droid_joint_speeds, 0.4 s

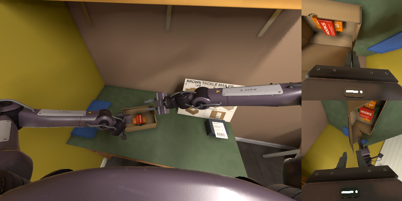R joints 102 44 -128 116 -2 5 42, 459 34 289, 19 83 -53, -83 -15 -54, 30. L joints 74 54 -116 121 -31 -67 143, 462 200 150, 68 14 -72, -23 97 -2, 2. Torso joints 905. Base. Head 2 52. Camera 130 3 759, 61 2 -79, 4 -100 0

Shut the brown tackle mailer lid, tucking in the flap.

[-0.34, -0.32, 0.18, -0.32, 0.03, -0.07, -0.09, 0.73, -0.01, 0.01, 0.02, 0.01, -0.03, -0.01, 0.01, 1.00, -0.003, 0.000, 0.000, 0.000, 0.00, 0.00]
